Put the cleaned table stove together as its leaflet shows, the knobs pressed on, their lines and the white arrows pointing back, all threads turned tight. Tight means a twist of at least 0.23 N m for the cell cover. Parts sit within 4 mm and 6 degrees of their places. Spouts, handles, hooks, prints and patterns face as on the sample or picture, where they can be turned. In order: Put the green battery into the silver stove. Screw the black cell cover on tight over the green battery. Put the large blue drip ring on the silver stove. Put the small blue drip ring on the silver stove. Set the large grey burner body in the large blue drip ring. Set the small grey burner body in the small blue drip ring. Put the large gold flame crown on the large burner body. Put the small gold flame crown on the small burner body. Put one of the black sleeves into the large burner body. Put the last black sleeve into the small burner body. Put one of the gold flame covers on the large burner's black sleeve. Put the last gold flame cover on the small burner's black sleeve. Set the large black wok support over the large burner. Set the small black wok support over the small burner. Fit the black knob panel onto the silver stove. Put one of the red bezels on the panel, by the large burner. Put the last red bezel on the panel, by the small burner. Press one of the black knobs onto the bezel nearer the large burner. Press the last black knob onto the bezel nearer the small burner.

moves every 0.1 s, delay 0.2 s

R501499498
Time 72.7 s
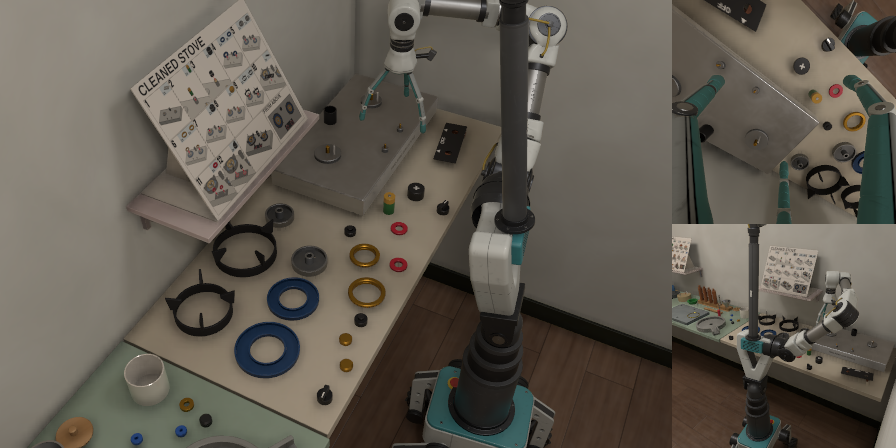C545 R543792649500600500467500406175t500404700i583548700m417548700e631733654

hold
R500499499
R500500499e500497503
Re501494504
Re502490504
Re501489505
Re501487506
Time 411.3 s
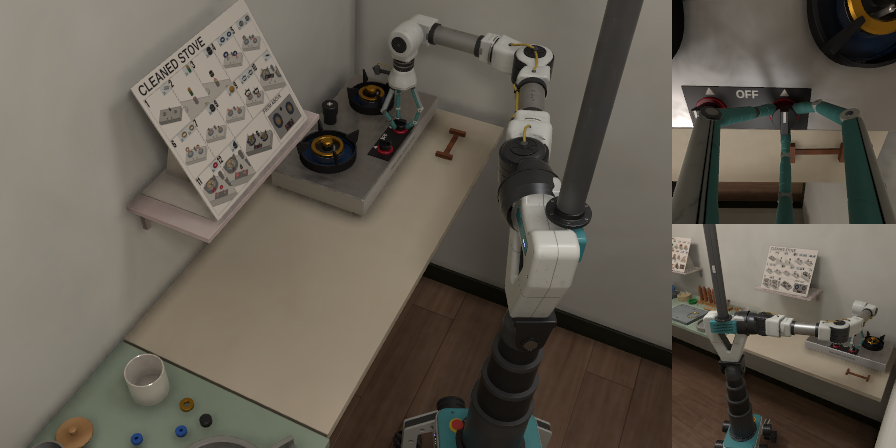C545 R550834693501600500583499555028t500481697i517510698m482514698e628758651

R501495499
R501495498
hold
hold
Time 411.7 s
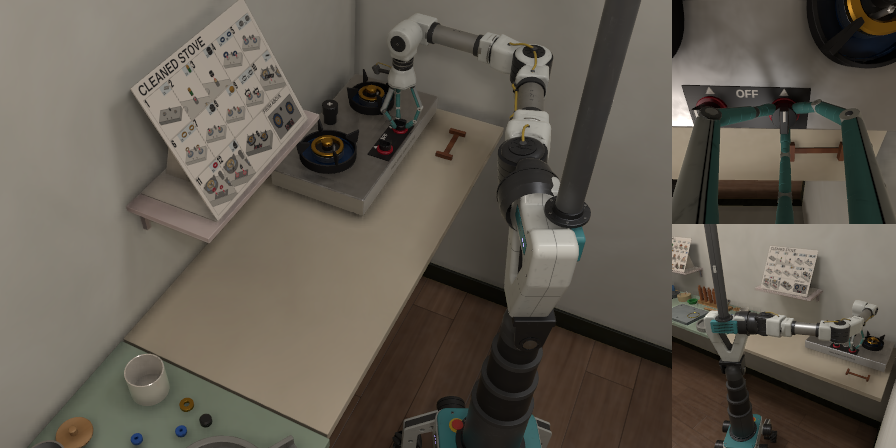C545 R550834694502600500583499555028t500481697i517509699m481513699e628758651

hold
Rt500516495i478487492m522486492
Rt500500499i500500501m500500501
Rt500499500i501500500m499500500
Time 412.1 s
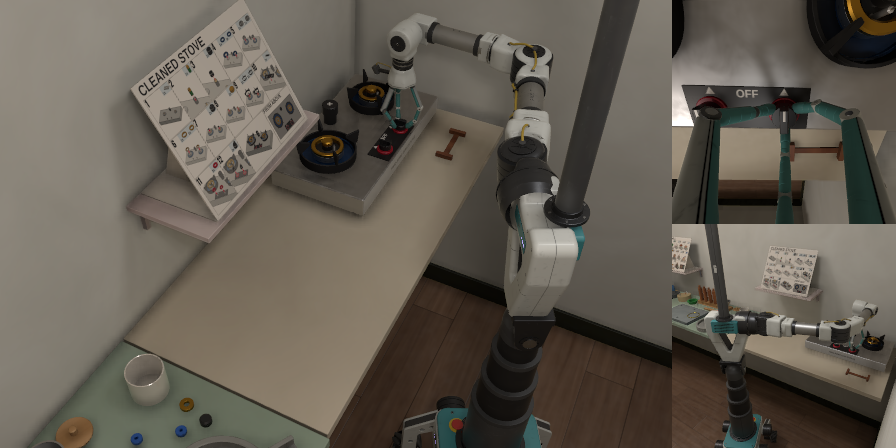C545 R550834694502600500583499555028t500481697i517509699m481513699e629758651

Rt500499500i501500500m499501500
Rt500499500i501500499m499501499
Rt500498499i501501499m499501499
Ri502501499m498501499
Rm499501500
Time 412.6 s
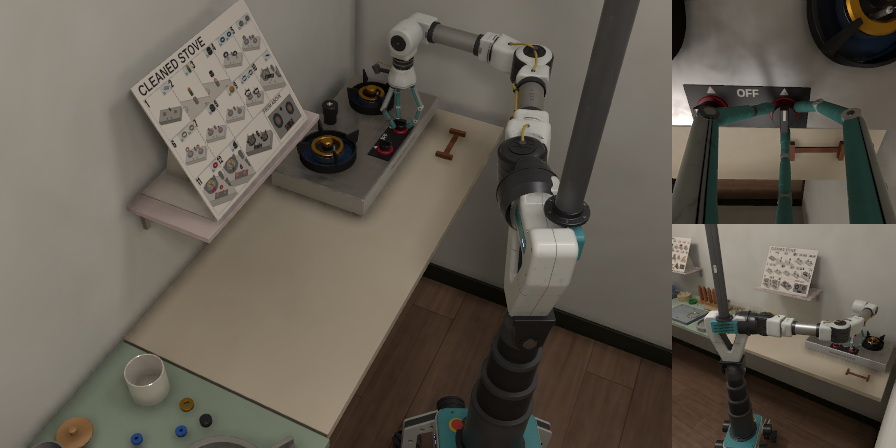C545 R550833693501600500583499555035t500478698i520511700m479515699e629758651

R501496499t500499501i503502500m499500500
R501491499t500497502m499499501
R501485499t500497502i502502501m498499501
R501480499t500497501
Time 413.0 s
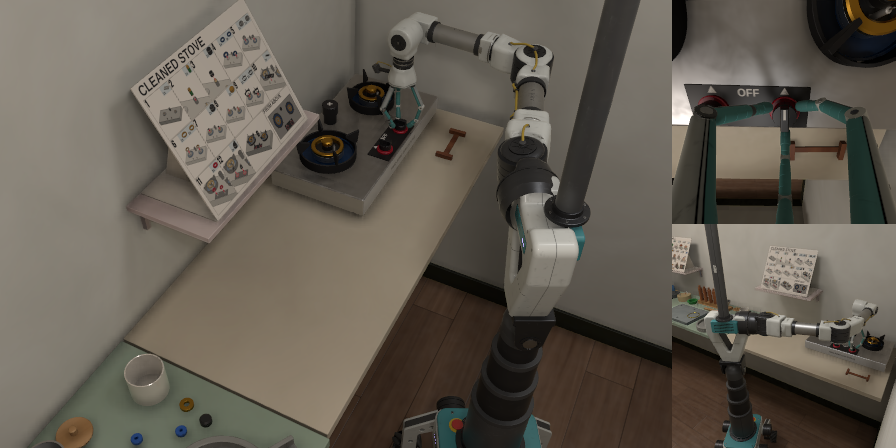C545 R550833693501600500583499555040t500475698i523513699m477516699e629758651

R501480499
R501486498
hold
hold
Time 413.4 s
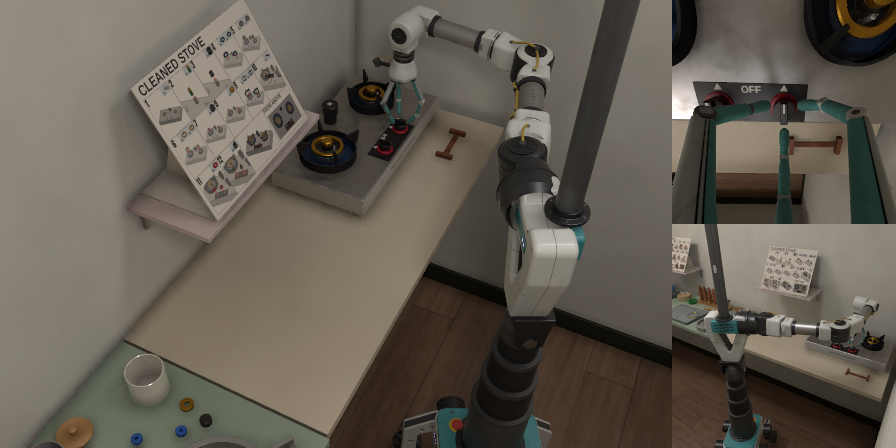C545 R550827694501600500583499555044t500472699i524514700m475515700e629757651

hold
hold
R500492499t500494501i505503500m495502500e496503501
R501483499t500488501i510506500m490505500e494504502
R504470497t500484500i514508500m486508500
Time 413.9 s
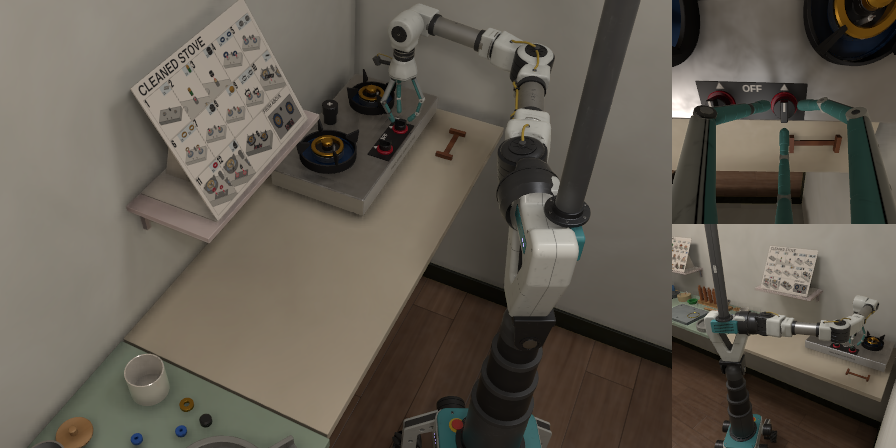C545 R550826693501600500583499555044t500471699i525515700m475515700e629757651

R508458495t500484500i515508500m485509500
R514450491t500484500i515508500m485509500
R519446488t500484500i515508500m486508500e509490497
R523446487t500485500i513508500m487507500e512480495
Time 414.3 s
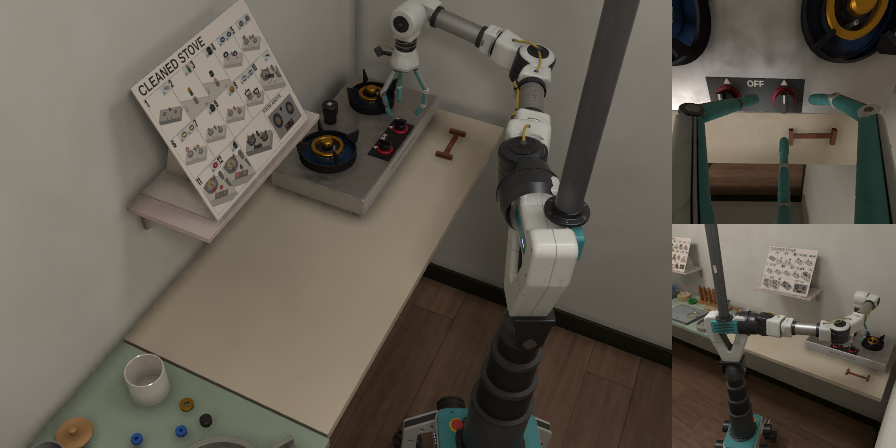C545 R551817693501600500583499555084t500451700i542524700m458524700e629758651

R523449487e515476493
R520457488e512474493
R515467490e509478494
R509480494e504483496
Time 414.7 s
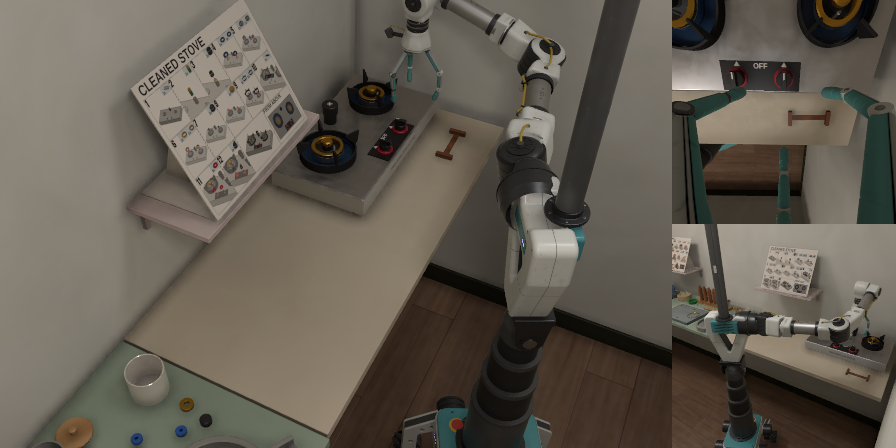C545 R558800689501600500583499555119t500434700i557533700m443533700e633752649

Re500492499
hold
hold
hold
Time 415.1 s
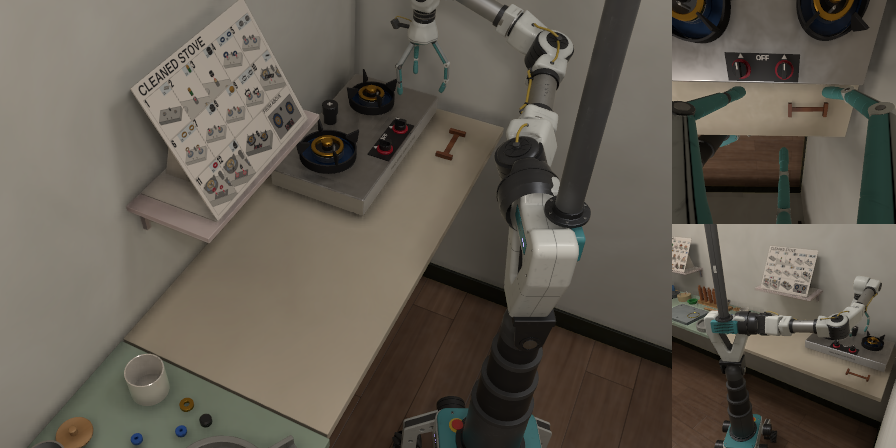C545 R561794688501600500583499555119t500433700i557533700m443533700e636746647

hold
hold
hold
hold
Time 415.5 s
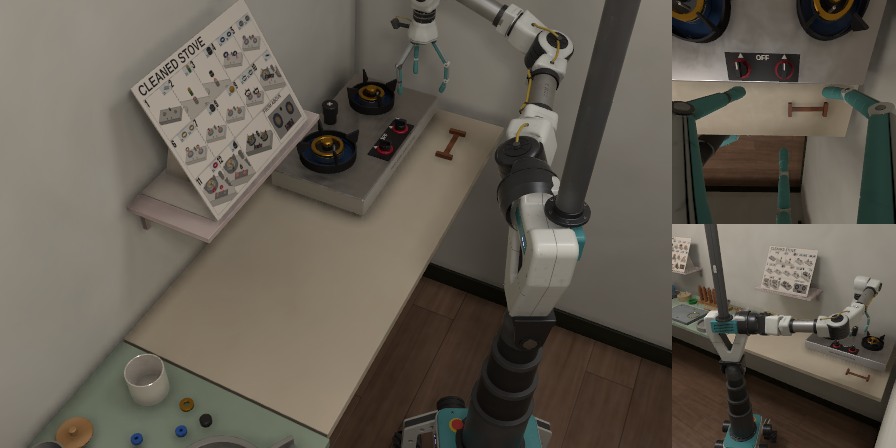C545 R561794688501600500583499555119t500433700i557533700m443533700e636746647

hold
hold
hold
hold
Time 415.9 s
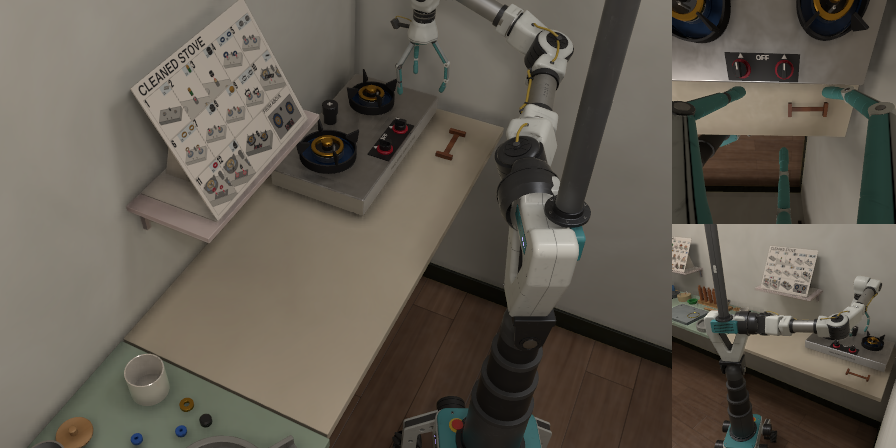C545 R561794688501600500583499555119t500433700i557533700m443533700e636746647

done
